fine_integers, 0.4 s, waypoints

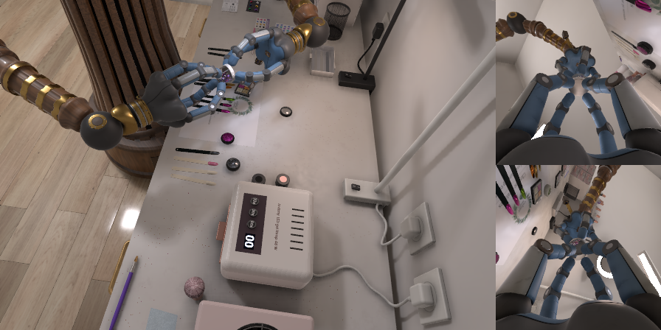R 635 -37 908, 0 100 0, 33 0 94, 21, tips 0 -20 176, 21 0 177, 0 21 177, -23 -1 178. L 635 25 909, 0 -100 0, 10 0 -99, 27, tips 0 23 177, 25 1 178, 1 -23 177, -25 1 177. Camera 1131 -360 1442, -40 38 -84, 61 79 7
63468,-3703,90774,-3495,-20353,-20438,2092,0,-1970,17644,2088,-39,17740,-3,2082,17714,-2267,-73,17781,63484,2500,90852,1079,21696,-21645,2660,0,2290,17672,2460,95,17773,73,-2329,17668,-2455,58,17723

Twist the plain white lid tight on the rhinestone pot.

63443,-3693,90782,-3488,-20366,-20429,606,0,-1833,17596,1636,-45,17539,-4,1677,17516,-1716,26,17531,63466,2494,90872,1061,21674,-21661,1163,0,1789,17371,1260,-5,17075,-26,-1330,17168,-1254,-43,17122
